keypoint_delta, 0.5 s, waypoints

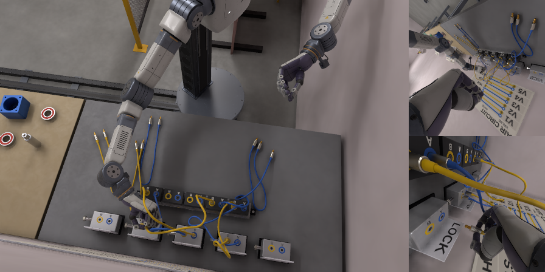R -199 1045 96, 4 44 -90, 100 -2 3, 1, tips 17 35 105, 18 57 108, 6 45 63, -10 43 56, -22 41 51. L 268 853 492, -15 -3 -99, 86 -51 -11, 0, tips 14 -46 122, 22 -51 126, 4 -49 125, -13 -51 122, -28 -53 109. Base. Camera 1184, -1 92 38, 100 1 0

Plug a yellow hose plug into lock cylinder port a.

R506529494504500501495500501t502514493i504485491m500500500r500499501l501499501 L500500500504498500496502501t504478489i497516493m501505497r500499500l500500500 B500500500
